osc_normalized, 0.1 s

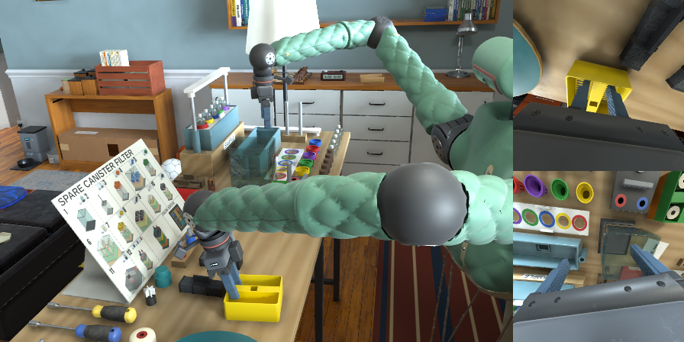R 640 -476 247, 0 0 -100, 0 100 0, 110. L 776 167 48, -26 5 -97, -20 -98 0, 31. Base. Camera 755 1066 717, -4 -92 -39, -100 7 -5

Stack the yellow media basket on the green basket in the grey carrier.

[0.000, 0.000, 0.000, 0.000, 0.000, 0.000, -1.00, 0.000, 0.000, 0.000, 0.000, 0.000, 0.000, 0.78, 0.000, 0.000, 0.000]
